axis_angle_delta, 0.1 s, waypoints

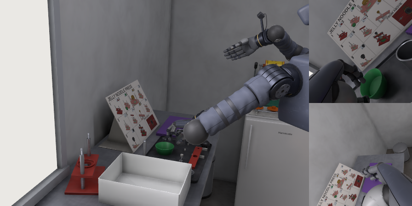R 458 109 504, 38 84 -38, 81 -50 -30, 96, tips 15 -12 123, 21 106 124, 4 106 125, -13 107 122, -28 104 102. L 478 367 81, 13 36 -93, -71 -62 -34, 26, tips 15 -26 125, 23 -67 125, 6 -67 125, -10 -40 66, -21 -39 60. Base. Camera -732 1150 711, 84 -46 -30, -47 -88 4

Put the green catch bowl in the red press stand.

right position: 0.0 -0.1 0.1; thumb: 0.0 0.0 0.0
left position: 0.0 0.0 -0.1; rotation: -0.85 0.15 0.51 0.1; gripper: 2.5; thumb: 0.0 0.0 0.0; index: 0.0 0.0 0.0; middle: 0.0 0.0 0.0; ring: 0.0 0.0 0.1; little: 0.0 0.1 0.0
base: 0.0 0.0 -0.1
